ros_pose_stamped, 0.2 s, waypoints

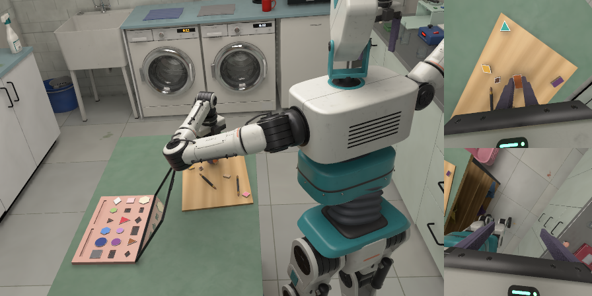R 315 -307 392, 0 0 -100, 0 -100 0, 128. L 470 297 33, 1 0 -100, 39 -92 0, 22. Base. Camera -816 691 963, 79 -27 -55, -37 -92 -8
right_pose: {position: {x: 0.3147, y: -0.3074, z: 0.3915}, orientation: {x: -1.000, y: 0.000, z: 0.000, w: 0.000}}
right_gripper: {position: 0.1280}
left_pose: {position: {x: 0.4698, y: 0.2968, z: 0.0335}, orientation: {x: -0.980, y: -0.197, z: -0.003, w: 0.000}}
left_gripper: {position: 0.0215}
base: {forward: 0.0000, left: 0.0000, turn_left: 0.000}

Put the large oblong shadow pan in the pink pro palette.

right_pose: {position: {x: 0.3146, y: -0.3073, z: 0.3916}, orientation: {x: -1.000, y: 0.000, z: 0.000, w: 0.000}}
left_pose: {position: {x: 0.4646, y: 0.3235, z: 0.0514}, orientation: {x: -0.984, y: -0.180, z: -0.003, w: 0.000}}
left_gripper: {position: 0.0003}
